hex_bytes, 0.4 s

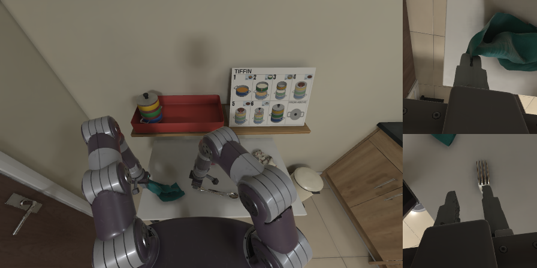R -28 816 356, -15 99 4, 23 -1 97, 33. L -323 836 354, 0 100 -1, 100 0 1, 2. Base. Head 0 48. Camera 949, 0 74 67, 100 0 0

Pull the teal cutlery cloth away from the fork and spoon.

8D77FB8B07F97CF845A688026C894C7F97F3801FFF800800800800800
